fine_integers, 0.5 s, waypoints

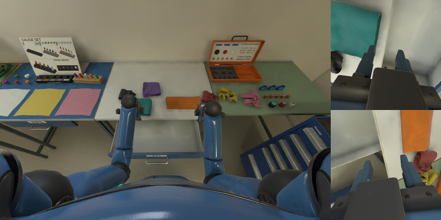R 508 -209 910, 43 0 -90, 90 0 43, 59. L 524 169 879, 26 -1 -97, -97 0 -26, 45. Base. Head 0 56. Camera 102 0 1569, 56 0 -83, 0 -100 0
50817,-20913,91011,19721,19804,4434,5868,52398,16941,87869,-20819,20853,-2835,4490,0,0,0,-14,9784

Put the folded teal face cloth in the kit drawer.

50776,-20928,91015,19721,19805,4437,5868,55457,17068,87601,-20890,20945,-2586,4490,-14,21,3,-28,9779
